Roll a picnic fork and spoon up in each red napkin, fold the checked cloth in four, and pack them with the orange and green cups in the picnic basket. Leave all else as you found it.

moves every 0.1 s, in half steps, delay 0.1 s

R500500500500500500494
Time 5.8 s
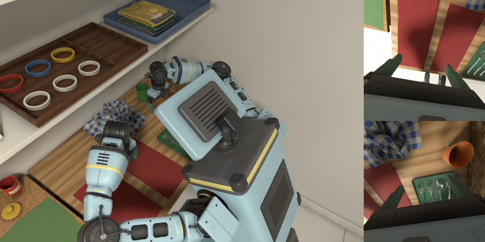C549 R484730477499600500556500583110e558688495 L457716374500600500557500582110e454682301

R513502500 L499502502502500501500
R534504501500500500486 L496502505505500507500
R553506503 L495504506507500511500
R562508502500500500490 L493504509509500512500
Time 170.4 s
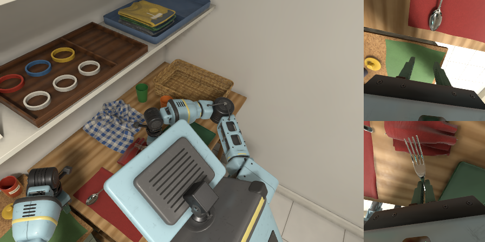C549 R481749420500600501505499600006e555699441 L401741344499600500582501443048e421696270

R455500460499468502500e450488483
R455500460499468502500e446492481
R455500460500468500500
R455500460500468500500
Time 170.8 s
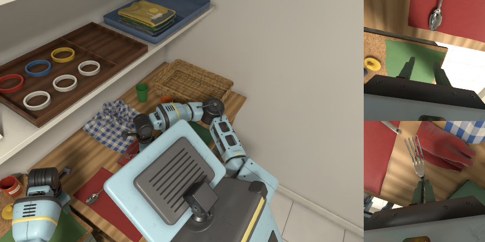C549 R471749411500600500481500598006e544697437 L401741344499600500582500443048e421696270

R456500463500470500500
R453500463499468502500
R451500462499468502500
R452500460500470500500
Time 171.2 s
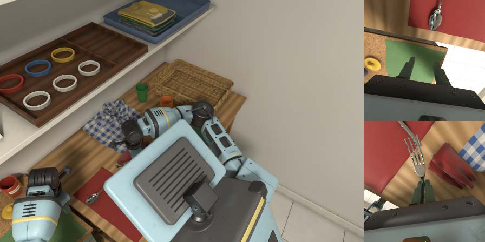C549 R461749402500600500457500590006e532698432 L401741344499600500582501443048e421696270

R452500460500472500500e450496466
R451506462499474502500e453498466
R450512463499476502500
R450520463500478500500
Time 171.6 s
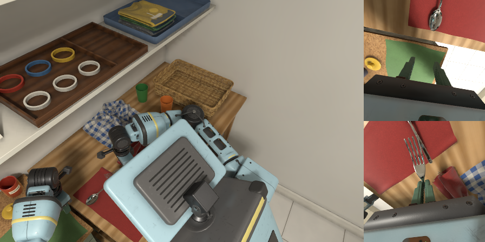C549 R450749394500600500439500579006e521698425 L401741344499600500582501443048e421695270

R449522465502478501500
R450526466502478501500
R452530467499480502500
R455530470499482502500
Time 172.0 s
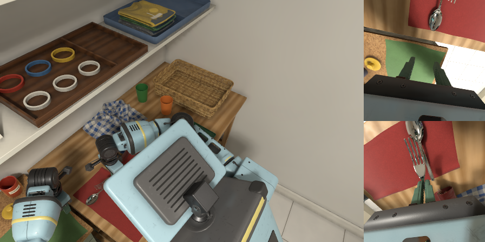C549 R439754386500600500426500567006e510701415 L401741344499600500582501443048e421696270

R455530473500484500500
R460526474502484501500
R466522476500486503500e476506463
R480512487e486502479
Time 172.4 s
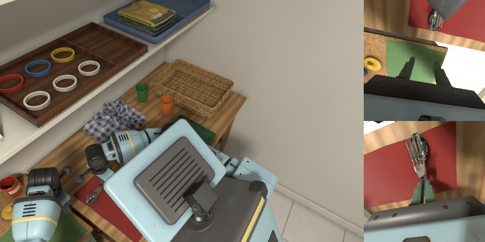C549 R429761380500600500417500556006e502706406 L401741344499600500582501443048e421696270

R494504498500498500500
hold
R500498500
hold
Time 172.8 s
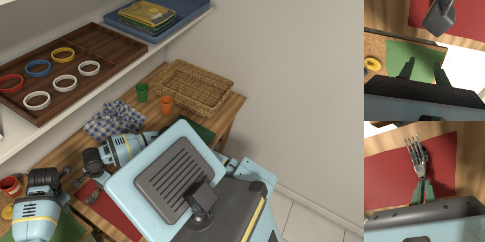C549 R427762378500600500416500554006e500707403 L401741344499600500582501443048e421696270

R500502500
R500506500
R500508500
R500508500
R500508500
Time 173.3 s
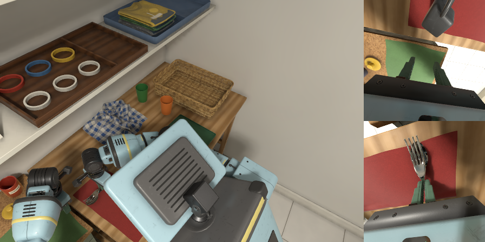C549 R427763378500600500416500554006e500707403 L401741344499600500582501443048e421696270

R500508500
R500508500
R500508500
R500506500
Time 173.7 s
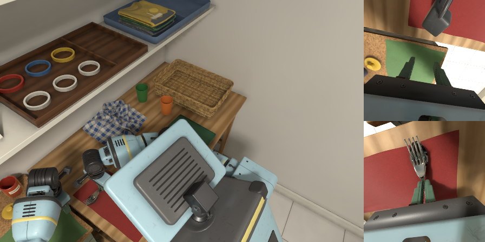C549 R427765378500600500416500554006e500708403 L401741344499600500582501443048e421696270

R500506500
R500508500
R500508500
R500500500
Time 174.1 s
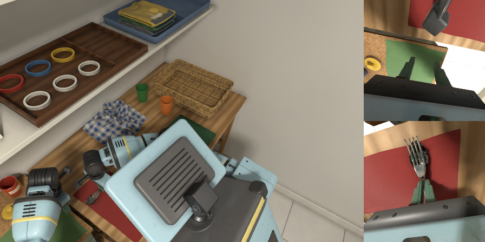C549 R427766378500600500416500554006e500709403 L401741344499600500582501443048e421696270

hold
hold
hold
hold
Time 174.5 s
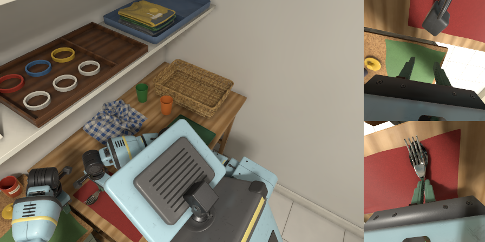C549 R427766378500600500416500554006e500709403 L401741344499600500582501443048e421696270

R500500500
R500500500500500500510
hold
R500500500500500500509
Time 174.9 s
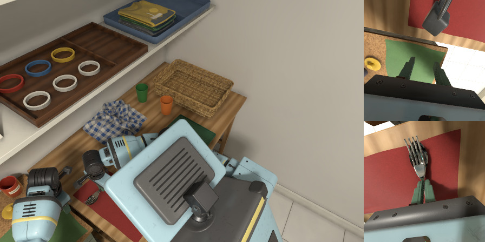C549 R427766378500600500416500554006e500709403 L401741344499600500582501443048e421696270

hold
R500500500500500500507
hold
hold
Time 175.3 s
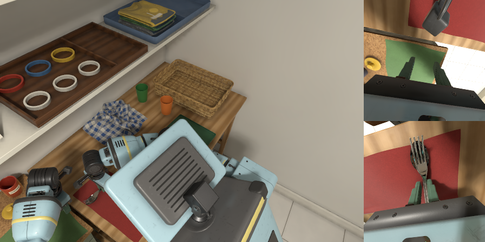C549 R427766378500600500416500554022e500709403 L401741344499600500582501443048e421696270

hold
hold
hold
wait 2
R500490500 L499510514
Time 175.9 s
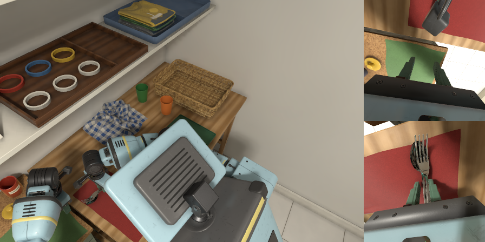C549 R427766378500600500416500554022e500709403 L401741344499600500582501443048e421696270

R502478501 L497520530
R502472504 L496526540
R499474507500500500507 L498528544
R498480519 L499532547
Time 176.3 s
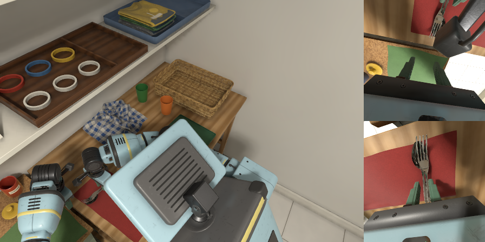C549 R427761378500600500416500554022e500707403 L400745351500600500582500443048e421698276

R493484535500500500513 L498534552
R487488556 L498536552
R483492568 L500536548500500500497
R482502562498502499500 L502536542
